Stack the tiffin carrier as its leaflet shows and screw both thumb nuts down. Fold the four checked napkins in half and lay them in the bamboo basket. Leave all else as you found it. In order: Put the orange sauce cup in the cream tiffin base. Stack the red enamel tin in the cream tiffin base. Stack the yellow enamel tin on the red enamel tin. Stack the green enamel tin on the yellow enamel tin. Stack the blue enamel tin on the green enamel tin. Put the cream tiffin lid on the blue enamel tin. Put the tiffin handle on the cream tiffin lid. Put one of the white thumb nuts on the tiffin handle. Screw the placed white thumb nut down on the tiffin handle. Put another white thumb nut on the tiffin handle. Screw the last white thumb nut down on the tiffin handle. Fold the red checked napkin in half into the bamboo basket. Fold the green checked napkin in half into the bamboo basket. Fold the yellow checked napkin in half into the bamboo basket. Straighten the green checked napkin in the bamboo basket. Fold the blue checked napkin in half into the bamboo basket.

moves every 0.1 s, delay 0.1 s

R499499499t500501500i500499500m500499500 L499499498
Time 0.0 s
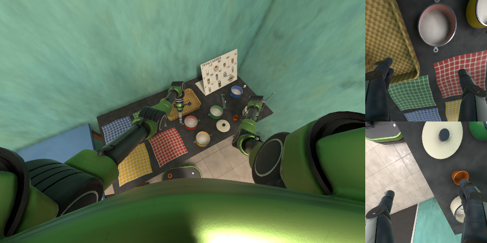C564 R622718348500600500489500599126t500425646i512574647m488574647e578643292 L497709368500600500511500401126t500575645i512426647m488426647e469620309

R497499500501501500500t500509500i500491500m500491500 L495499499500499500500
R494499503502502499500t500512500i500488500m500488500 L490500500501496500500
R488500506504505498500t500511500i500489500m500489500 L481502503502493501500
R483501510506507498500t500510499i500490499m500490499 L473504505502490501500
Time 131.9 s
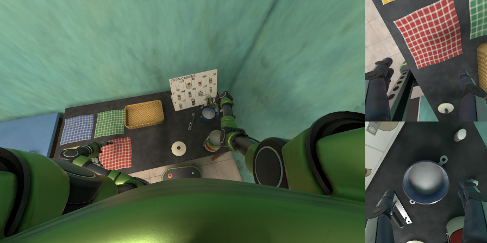C564 R561729386500600500589500455126t500425646i512574647m488574646e564642299 L379699288500600500524500597126t500575645i512426647m488426647e454654238

R500507498
hold
hold
hold
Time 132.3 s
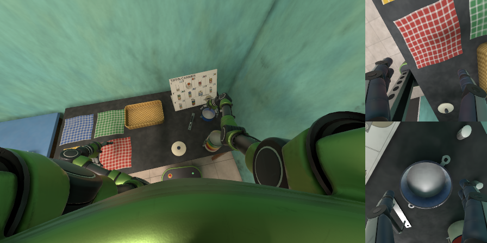C564 R561732386500600500589500455126t500425646i512574647m488574646e564642299 L379699288500600500524500597126t500575645i512426647m488426647e453654238

R500500499
R500501499
R500503499
R499505499
R500506498
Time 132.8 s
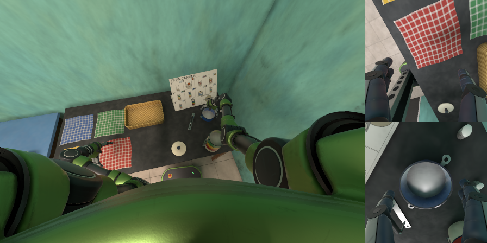C564 R561733386500600500589500455126t500425646i512574647m488574646e564642300 L379699288500600500524500597126t500575645i512426647m488426647e453654238

R500507498
R500507499
R500507499
R500506499
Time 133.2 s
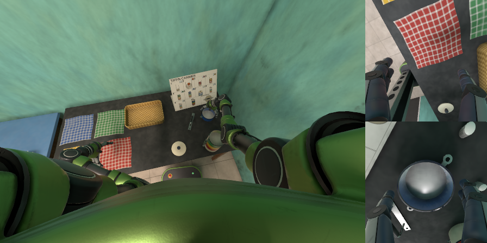C564 R561735385500600500589500455126t500425646i512574647m488574646e564641301 L379699288500600500524500597126t500575645i512426647m488426647e453654238

R500506499
R500505499
R500505499
R500505499
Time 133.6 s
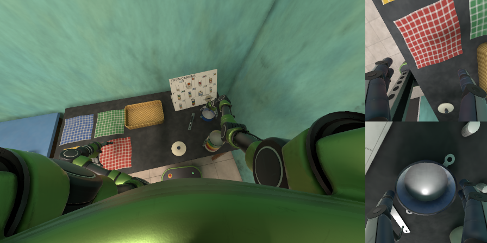C564 R561737385500600500589500455126t500425646i512574647m488574646e565640303 L379699288500600500524500597126t500575645i512426647m488426647e453654238

hold
hold
hold
hold
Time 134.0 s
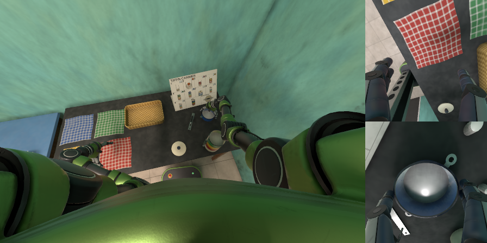C564 R561738385500600500589500455126t500425646i512574647m488574646e565639304 L379699288500600500524500597126t500575645i512426647m488426647e453654238

Rt500505500i500495500m500494500
hold
Rm500495500
Rt500504499i500497499m500495500
Rt500504500i500496500m500495500
Rt500501500i500496500m500495500
Rt500498500i500496500m500501500
Ri500496500
Rt500502501i500501500m500498501
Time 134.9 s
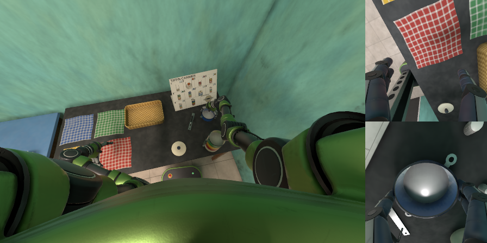C564 R561739385500600500589500455118t500430646i512565647m488565647e565639304 L379699288500600500524500597126t500575645i512426647m488426647e453654238

Rt500512503i500494502m500490502
Rt500522504i500486503m500483503
Rt500526503i500481503m500479502
hold
Ri500481502m500478502
Ri500480502
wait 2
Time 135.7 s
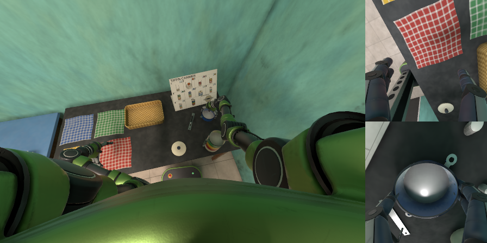C564 R561738385500600500589500455112t500435646i512564647m488564647e565639304 L379699288500600500524500597126t500575645i512426647m488426647e453654238

R500497499
R500494499
R500490499
R500487499
R500483499
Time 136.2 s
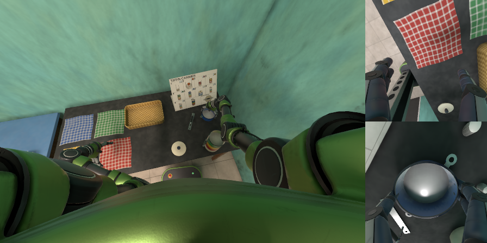C564 R561736385500600500589500455112t500435646i512564647m488564647e564640301 L379699288500600500524500597126t500575645i512426647m488426647e453654238

R500479499
R500475499
R501472499
R501468498
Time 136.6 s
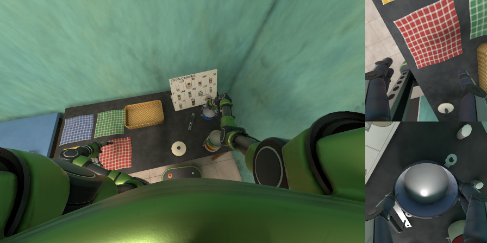C564 R561729385500600500589500455112t500435646i512564647m488564647e564643297 L379699288500600500524500597126t500575645i512426647m488426647e453654238

R500466497
R499462495500501500500
R499461491500502500500
R498458486500504500500
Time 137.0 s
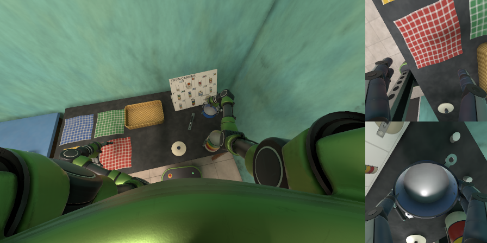C564 R561718384500600500589500454112t500435646i512564647m488564647e563646292 L379699288500600500524500597126t500575645i512426647m488426647e453654238

R498458480500506500500
R497457476500507500500
R497457474500507500500
R497457473499507500500
